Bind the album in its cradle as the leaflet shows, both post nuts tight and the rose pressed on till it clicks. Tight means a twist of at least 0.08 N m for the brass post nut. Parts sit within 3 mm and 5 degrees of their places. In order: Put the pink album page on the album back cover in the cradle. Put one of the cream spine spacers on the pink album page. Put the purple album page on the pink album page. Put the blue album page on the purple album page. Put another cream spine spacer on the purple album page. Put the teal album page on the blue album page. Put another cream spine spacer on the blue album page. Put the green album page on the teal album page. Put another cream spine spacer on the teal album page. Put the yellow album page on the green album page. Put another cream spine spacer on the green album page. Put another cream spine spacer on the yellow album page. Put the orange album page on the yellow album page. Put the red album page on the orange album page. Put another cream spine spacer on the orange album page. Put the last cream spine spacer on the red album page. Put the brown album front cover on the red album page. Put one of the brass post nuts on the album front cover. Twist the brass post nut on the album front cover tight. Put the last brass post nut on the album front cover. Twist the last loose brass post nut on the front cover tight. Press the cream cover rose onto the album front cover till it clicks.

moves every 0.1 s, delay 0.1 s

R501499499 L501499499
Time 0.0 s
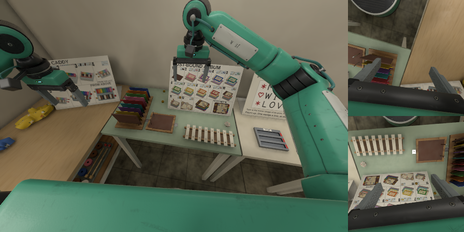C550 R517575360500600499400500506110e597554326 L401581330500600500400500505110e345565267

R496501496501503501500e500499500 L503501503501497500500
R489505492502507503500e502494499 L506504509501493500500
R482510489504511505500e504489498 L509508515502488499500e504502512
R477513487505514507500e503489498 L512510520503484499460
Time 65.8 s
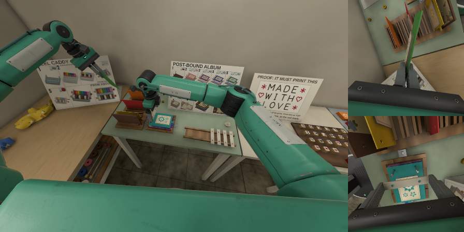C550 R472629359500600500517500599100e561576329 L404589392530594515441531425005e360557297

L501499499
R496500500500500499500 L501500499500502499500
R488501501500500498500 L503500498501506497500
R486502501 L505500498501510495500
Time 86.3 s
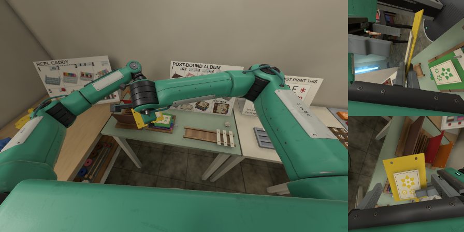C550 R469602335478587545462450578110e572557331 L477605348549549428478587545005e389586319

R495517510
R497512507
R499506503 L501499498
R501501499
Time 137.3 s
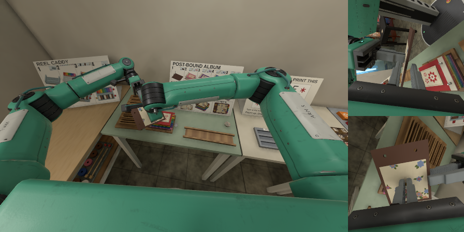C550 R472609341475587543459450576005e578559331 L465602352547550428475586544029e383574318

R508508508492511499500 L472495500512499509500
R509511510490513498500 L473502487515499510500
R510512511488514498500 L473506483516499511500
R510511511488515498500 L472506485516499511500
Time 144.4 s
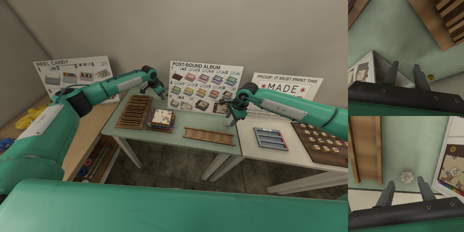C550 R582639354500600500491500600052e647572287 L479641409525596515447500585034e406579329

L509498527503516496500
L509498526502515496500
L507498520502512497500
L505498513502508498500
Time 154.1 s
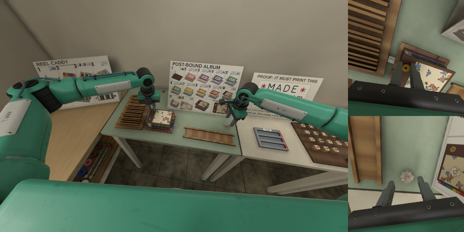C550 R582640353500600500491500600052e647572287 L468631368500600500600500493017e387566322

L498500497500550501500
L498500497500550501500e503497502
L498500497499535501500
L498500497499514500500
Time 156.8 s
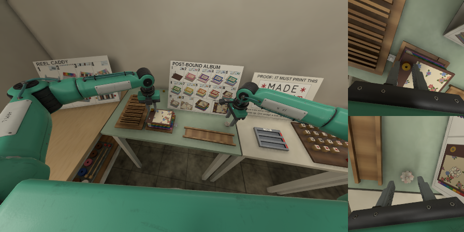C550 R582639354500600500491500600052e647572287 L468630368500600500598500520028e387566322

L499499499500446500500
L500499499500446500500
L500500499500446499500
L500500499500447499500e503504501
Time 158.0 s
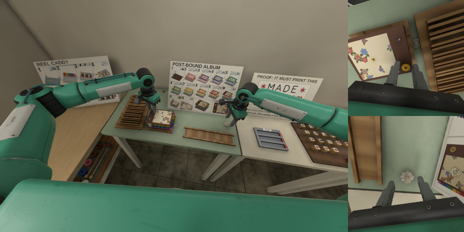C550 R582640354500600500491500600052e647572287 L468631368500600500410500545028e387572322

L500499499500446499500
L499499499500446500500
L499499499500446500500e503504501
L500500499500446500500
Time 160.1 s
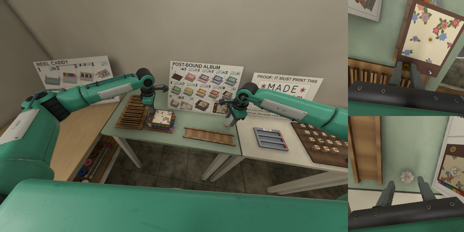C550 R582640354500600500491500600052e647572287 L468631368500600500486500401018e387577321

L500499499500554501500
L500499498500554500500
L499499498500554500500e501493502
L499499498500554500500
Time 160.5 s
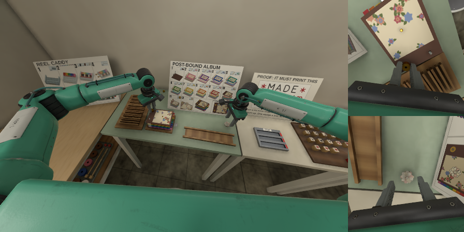C550 R582640354500600500491500600052e647572287 L468631368500600500418500443018e387575321

L499499498500554500500
L499499498500554501500
L499499499500554501500e502495502
L499499499500554500500
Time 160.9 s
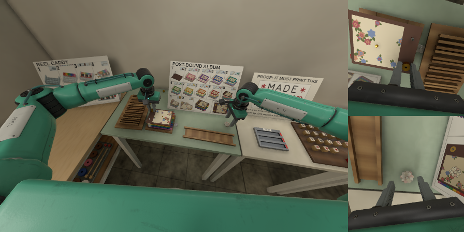C550 R582640353500600500491500600052e647572287 L468631368500600500402500522018e387573321

L499499498500555500500
L499499498501554500500e502495502
L499499498500554501500
L499499498500554501500
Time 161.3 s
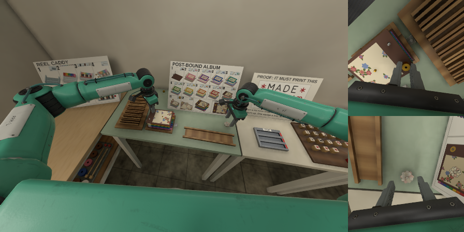C550 R582640353500600500491500600052e647572287 L468631368501600500450500587018e387571321

L499499499500554500500e502495502
L499499499500554500500
L499499498501554500500
L499499498501554500500
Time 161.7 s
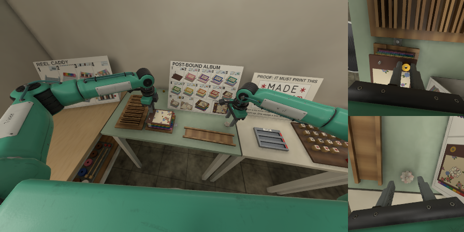C550 R582640354500600500491500600052e647572287 L468631368500600500530500595018e387568322

L499499498500555500500e502494502
L500499498500555501500
L500499498501554501500
L499499498500554500500
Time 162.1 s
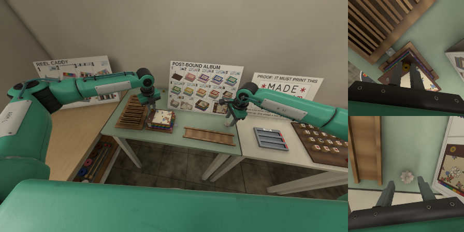C550 R582639353500600500491500600052e647572287 L468631368500600500586500551018e387566322

L499499499500554500500e501496501
L499499499500554500500
L499499499500554500500
L500499499500550500500
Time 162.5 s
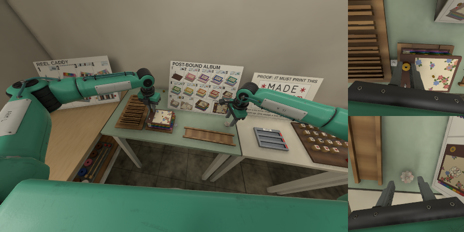C550 R582639354500600500491500600052e647572287 L468631368500600500596500471017e387565322

L500499499500531500500
L500499499500511500500
hold
hold
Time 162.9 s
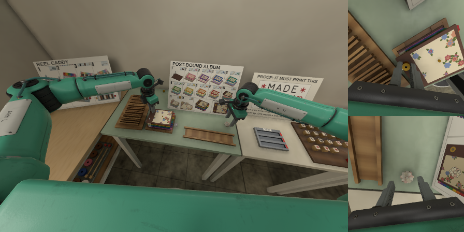C550 R582639354500600500491500600052e647572287 L468631368500600500564500423017e387565322

L500499499500500500514
L500499499500500500511
hold
hold
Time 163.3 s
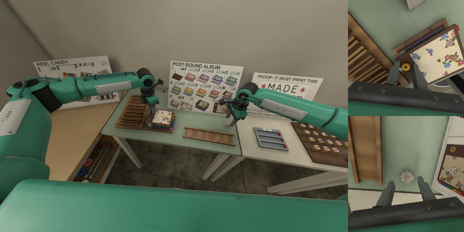C550 R582639354500600500491500600052e647572287 L468631368500600500564500423028e387565323

L499499499501496500500
L499499499501477500500e501497501
L499499499500457499500
L500499499500448499500
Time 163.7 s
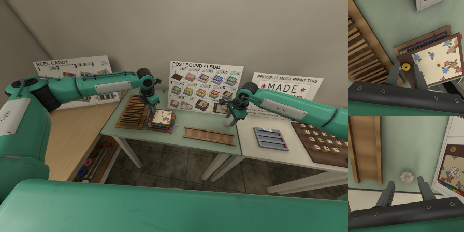C550 R582639354500600500491500600052e647572287 L468631368500600501580500440028e387565323

L500499499499446500500
L500499499499446500500e504503502
L499499499500446500500
L499499499500446500500
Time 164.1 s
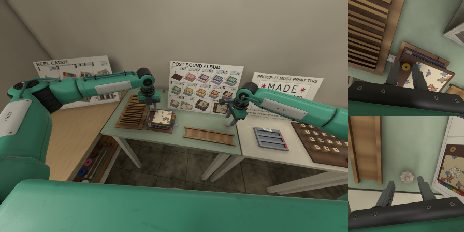C550 R582639354500600500491500600052e647572287 L468631368500600500598500518028e387566322

L499500499500446500500e502502501
L500500499500446500500
L500499499500446500500
L500499499500446500500
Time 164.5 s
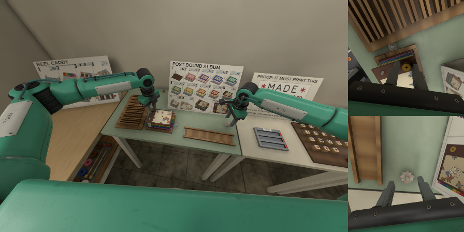C550 R582639354500600500491500600052e647572287 L468631368500600500553500585028e387567322

L499499499500446500500
L500499499500446500500e502502501
L500499499500445500500
L500499499500446500500
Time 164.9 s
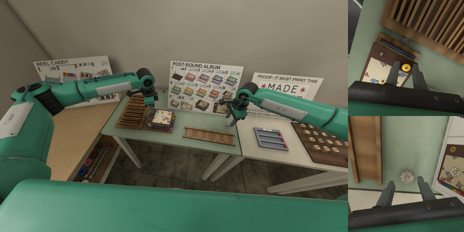C550 R582639354500600500491500600052e647572287 L468631368500600500473500596028e387569322

L499499499500446499500
L499499499500446499500e501503500
L499499499500446500500
L500499499500446500500
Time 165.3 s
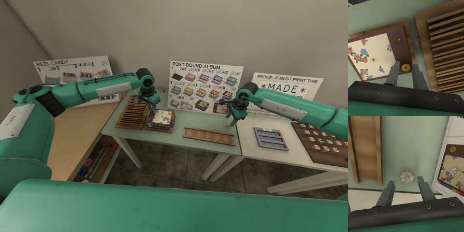C550 R582639354500600500491500600052e647572287 L468631368500600500411500545028e387571322

L500500499500446499500
L499500499500446499500e501504500
L499499499500446500500
L500499499500446500500
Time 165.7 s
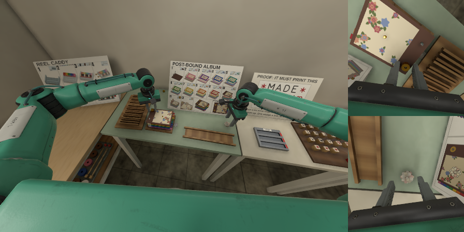C550 R582639354500600500491500600052e647572287 L468631368500600500406500465028e387573321

L500499499500446499500e502505500
L499499499500446499500
L499499499500446500500
L500500499500446500500e502506500
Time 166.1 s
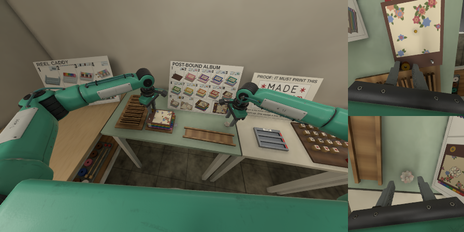C550 R582640354500600500491500600052e647572287 L468631368500600500453500412028e387576321

L500499499500449499500
L499499499500469499500
L499499499500489500500
hold
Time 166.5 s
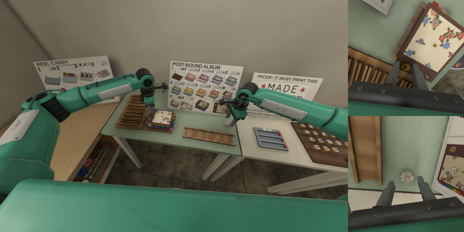C550 R582640354500600500491500600052e647572287 L468631368500600500519500402028e387578320

L500499499500501500485
L500499499500501500500
hold
hold
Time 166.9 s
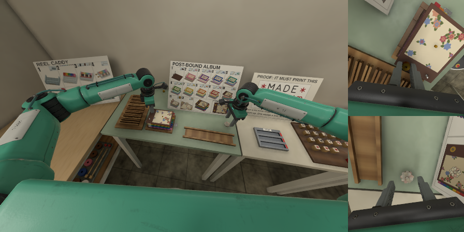C550 R582640354500600500491500600052e647572287 L468631368500600500521500402018e388578321

L499499499500504500500
L499499499500523500500
L499499499500543500500e501494502
L500499499500552500500
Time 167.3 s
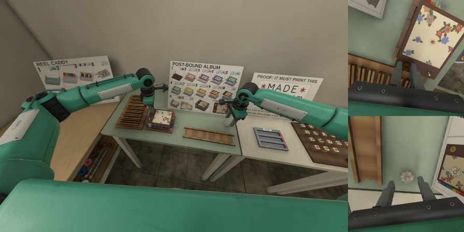C550 R582640354500600500491500600052e647572287 L468631368500600500496500400018e388578321

L500499498501554500500
L499499498501554500500e501494502
L499499498500554500500
L499499498500554501500
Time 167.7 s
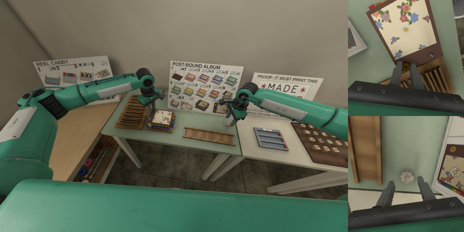C550 R582640354500600500491500600052e647572287 L468631368500600501431501427018e387575321

L499500498500554501500e502495502
L499500498500555500500
L499499498500555500500
L499499498500554501500e502495502
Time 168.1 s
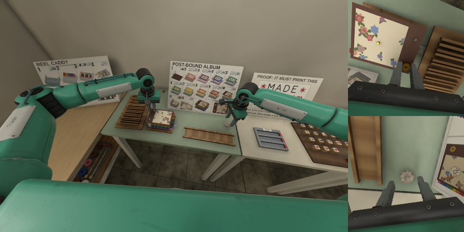C550 R582640353500600500491500600052e647572287 L468631368501600501401500512018e387573321

L499500498500554501500
L499500498500554501500
L499499498500554501500e502496502
L499499498500554501500
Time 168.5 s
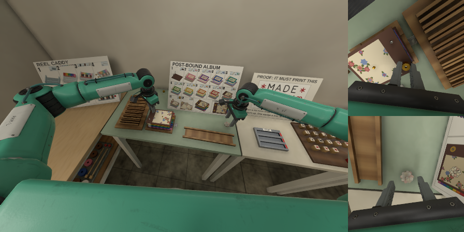C550 R582640354500600500491500600052e647572287 L468631368500600500442500581018e387571322

L499499498500554500500
L499499498500554500500e502494502
L499499498500554501500
L499499498500554501500
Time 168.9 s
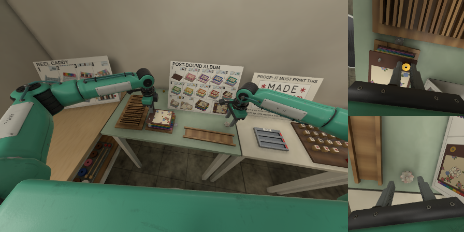C550 R582640353500600500491500600052e647572287 L468631368500600500520500598018e387569322

L499499499500555500500
L499499499500554500500e501497501
L499499499501554500500
L499499499501554500500
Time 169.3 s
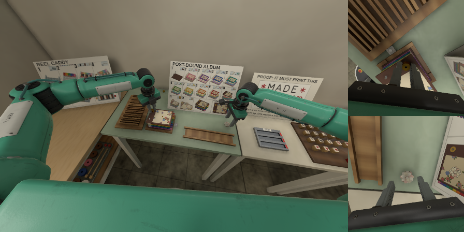C550 R582640354500600500491500600052e647572287 L468631368500600500586500551018e387568322

L499499499500554500500e501496501
L499499499500554500500
L499499499501554500500
L499499499501554500500e501497501
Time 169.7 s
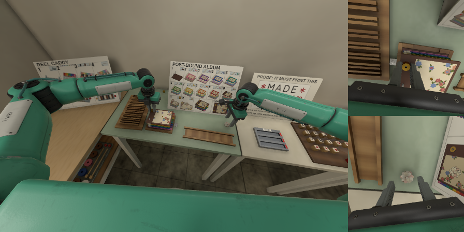C550 R582640354500600500491500600052e647572287 L468632368500600500596500471018e387566322

L500499499500551500500
L500499499500531500500
L500499499500511500500
hold
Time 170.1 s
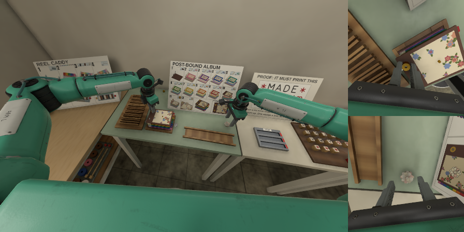C550 R582640354500600500491500600052e647572287 L468631368500600500565500424018e387565322

hold
L499499499500499500514
L499499499500499500510
L499499499500500500500
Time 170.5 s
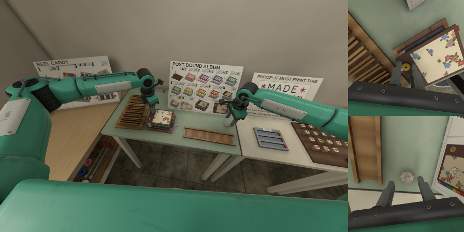C550 R582640354500600500491500600052e647572287 L468631368500600500564500423029e387565323

hold
L500499499500496500500
L500499499500477500500
L500499499500457500500e500501500
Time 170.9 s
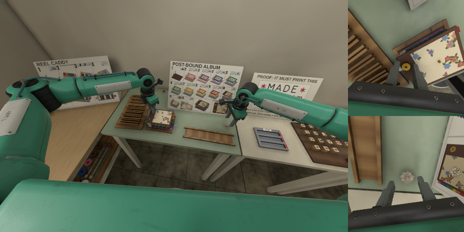C550 R582640354500600500491500600052e647572287 L468631368500600500569500428028e387565323

L499499499500448500500
L499499499500446500500
L500500499500445500500
L500499499500446500500e502502501
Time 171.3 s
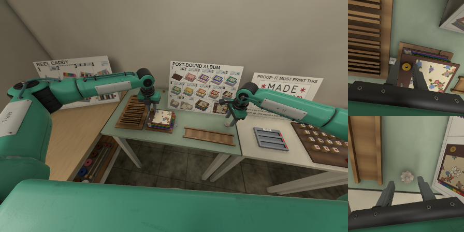C550 R582640354500600500491500600052e647572287 L468631368500600500600500498028e387566322

L500499499500446500500
L500499499500446500500
L499500499500446500500e502503501
L499499499500446500500
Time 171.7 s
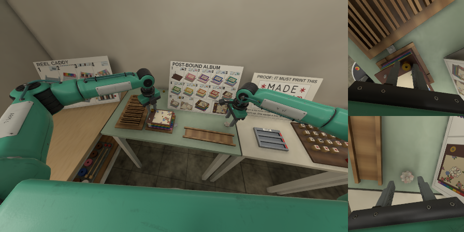C550 R582640354500600500491500600052e647572287 L468631368500600500569500572028e387568322

L499499499500446500500
L500499499500446500500
L500499499500446500500e502502501
L500499499500446500500
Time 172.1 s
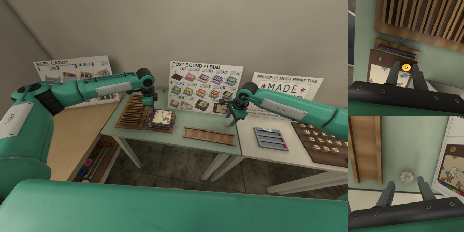C550 R582639354500600500491500600052e647572287 L468631368500600500493500600028e387569322

L500499499500446500500
L499499499500446499500
L499500499500446499500e501503500
L499499499500446500500
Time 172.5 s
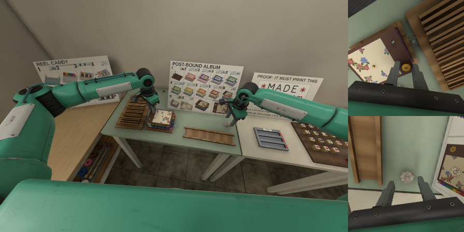C550 R582639354500600500491500600052e647572287 L468631368500600500422500563028e387571322

L500499499500446500500
L500499499500446500500
L500500499500446499500e503504501
L499499499500446499500
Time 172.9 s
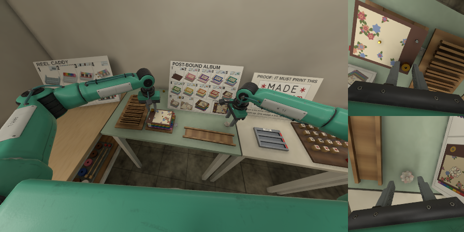C550 R582640354500600500491500600052e647572287 L468631368500600500401500485028e387573321

L499499499500446500500
L499499499500446500500
L500499499500446499500e502505500
L500499499500446499500
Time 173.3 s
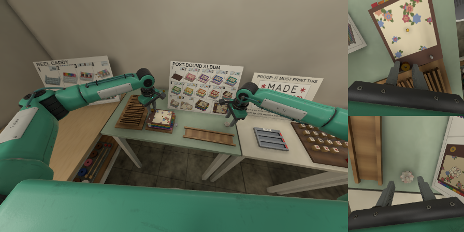C550 R582640354500600500491500600052e647572287 L468631368500600500436500423028e387575321

L500499499500446500500
L499500499500449500500e502506500
L499500499500469500500
L499499499500490500500
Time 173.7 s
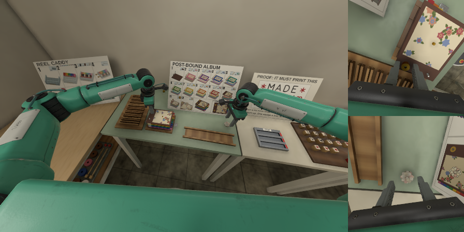C550 R582640354500600500491500600052e647572287 L468631368500600500517500401028e388578321

hold
L500499499500500500485
hold
hold
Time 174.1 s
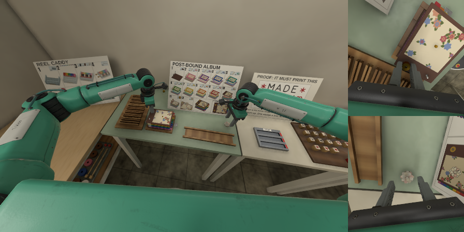C550 R582640354500600500491500600052e647572287 L468631368500600500521500402018e388578321

hold
L500499499500504500500
L500499499500523500500
L500499499500543500500
L499499499500552500500e499493501
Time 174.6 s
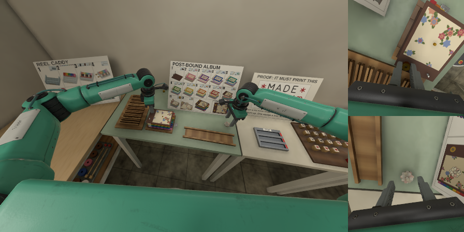C550 R582640354500600500491500600052e647572287 L468631368500600500506500400017e388578321

L499499498500554500500
L499499498500554500500
L500499498500554500500e501494502
L500499498500554500500
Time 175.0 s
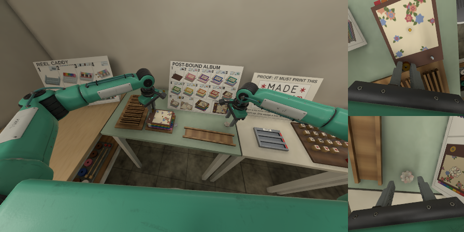C550 R582640354500600500491500600052e647572287 L468631368500600500431500427017e387575321

L499499498500555500500
L499499498500555500500
L499499498500554501500e502495502
L499499498500554501500
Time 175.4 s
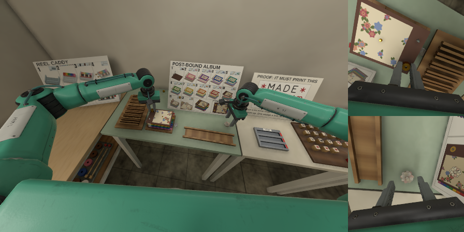C550 R582640353500600500491500600052e647572287 L468631368500600500400500502017e387573321

L499499498500554500500
L499499499500554500500e502495502
L499499499500554501500
L499499499500554501500
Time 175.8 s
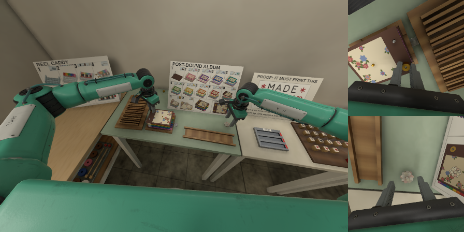C550 R582640354500600500491500600052e647572287 L468632368500600500434500575017e387571322

L499499499500554500500e502495502
L499499498501554500500
L499499498501554500500
L499499499500554500500
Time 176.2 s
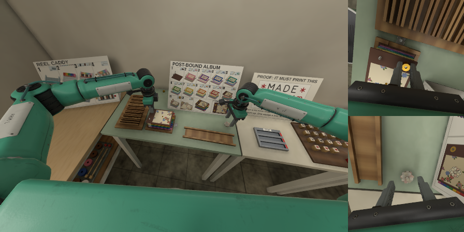C550 R582640354500600500491500600052e647572287 L468631368500600500510500599017e387569322

L499499499500554500500e502494502
L499499498500554500500
L499499498501554500500
L499499498501554500500
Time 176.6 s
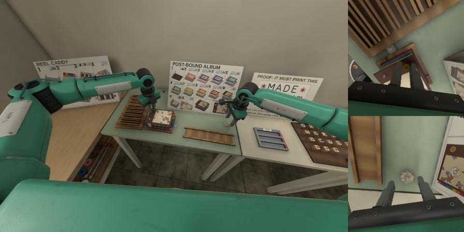C550 R582640354500600500491500600052e647572287 L468631368500600500580500560017e387567322

L499499498500554501500e503497502
L499499498500554501500
L499499498500555500500
L499499498500555500500e501497501
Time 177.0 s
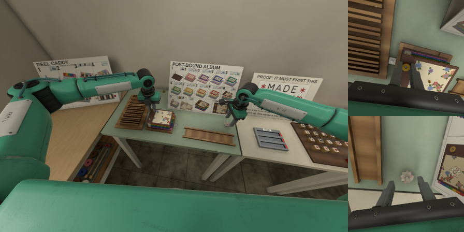C550 R582640353500600500491500600052e647572287 L468632368500600500600500492017e387566322

L499499499500550500500
L499499499500531500500
L499499498500511500500
hold
